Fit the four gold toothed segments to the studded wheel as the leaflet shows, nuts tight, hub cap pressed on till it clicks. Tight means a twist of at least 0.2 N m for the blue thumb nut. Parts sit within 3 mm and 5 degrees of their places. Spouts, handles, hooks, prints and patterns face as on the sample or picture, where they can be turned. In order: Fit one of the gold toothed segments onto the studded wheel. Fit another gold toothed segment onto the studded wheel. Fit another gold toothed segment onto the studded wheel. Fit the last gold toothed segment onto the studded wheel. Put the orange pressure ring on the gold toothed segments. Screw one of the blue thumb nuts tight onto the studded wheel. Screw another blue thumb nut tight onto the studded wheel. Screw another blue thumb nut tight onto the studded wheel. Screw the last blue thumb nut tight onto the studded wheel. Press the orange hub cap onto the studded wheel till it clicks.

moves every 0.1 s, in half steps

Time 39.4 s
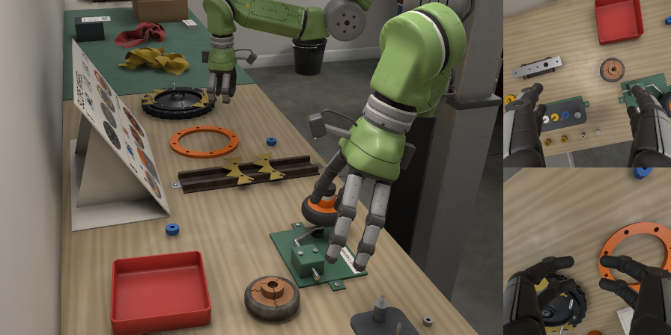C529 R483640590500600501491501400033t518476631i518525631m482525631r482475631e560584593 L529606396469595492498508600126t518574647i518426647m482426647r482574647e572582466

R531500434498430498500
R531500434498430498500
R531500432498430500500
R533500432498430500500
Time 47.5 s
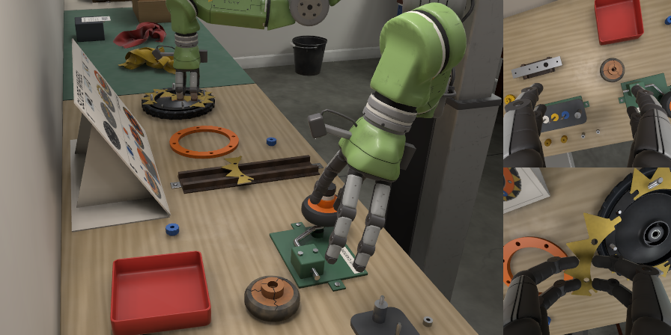C529 R458640597500600501496499600016t518482630i518514631m482514631r482483631e535575593 L529606396469595492498508600126t518574647i518426647m482426647r482574647e572583466

R458512562502486502500
R468518548
R482520527
R494518511
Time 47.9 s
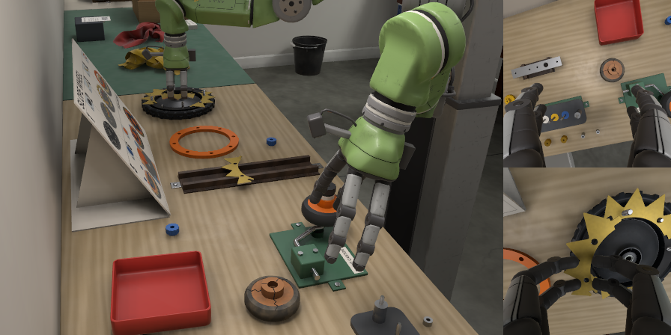C529 R450644607499600502490498599016t518482630i518514631m482514631r482483631e527574596 L529606396469595492498508600126t518574647i518426647m482426647r482574647e572583466

R501510504t500505497i500491494m500491495r500509495
R502502500t500504498i500492495m500493496r500507496
hold
hold
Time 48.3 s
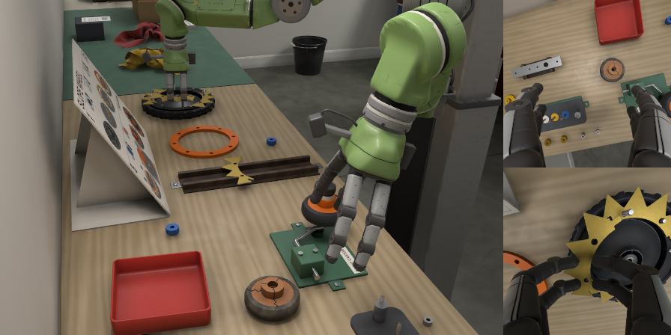C529 R450645607499600502490498599017t518482630i518514631m482514631r482483631e527574596 L529606396469595492498508600126t518574647i518426647m482426647r482574647e572583466

hold
hold
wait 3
R500508500
R500516498
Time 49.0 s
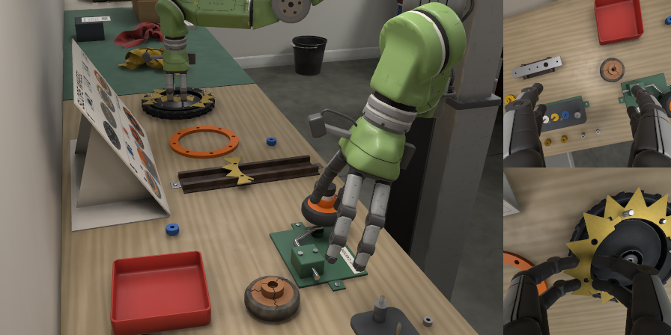C529 R450646607499600502490498599017t518482630i518514631m482514630r482483631e527574596 L529606396469595492498508600126t518574647i518426647m482426647r482574647e572583466

R500516500500498500500
R500512502
R502514502
R502518500
